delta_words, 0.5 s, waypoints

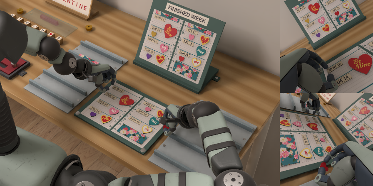R 72 979 849, -37 93 -2, -6 0 100, 7, tips 15 24 91, 16 50 92, 6 37 57, -8 35 51. L -97 990 1035, 36 92 -12, -53 10 -84, 7, tips 15 -25 91, 15 -54 92, 5 -36 62, -8 -34 55. Base. Camera 1011, 0 70 71, 100 0 0

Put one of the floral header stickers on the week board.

R left 86 down 5 away 38 ccw 1 close 4t500502499i500497498m500500501r500500500 L left 73 up 9 away 62 tipnear 4 cw 3 tipleft 2 close 1t500500500i500500500m500500500r500500500 B500500500
